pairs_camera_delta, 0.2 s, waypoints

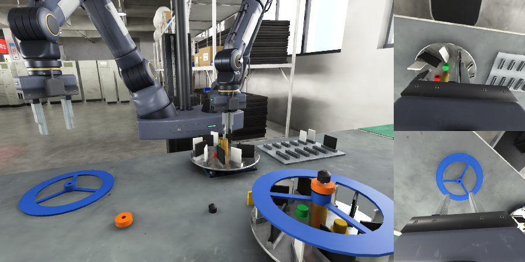R -337 -10 517, 3 96 28, 59 -24 77, 46. L 105 -4 734, 3 96 28, 95 -11 29, 3. Base. Camera 296, -3 -96 -28

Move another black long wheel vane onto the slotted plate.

R: position x=+0 y=+0 z=-1 rotation rx=+0.0 ry=-0.4 rz=-0.1 | L: position x=-1 y=+4 z=+1 rotation rx=-0.2 ry=+0.3 rz=-0.4 grip=-3 | base forward=+0 left=+0 turn_left=+0.0
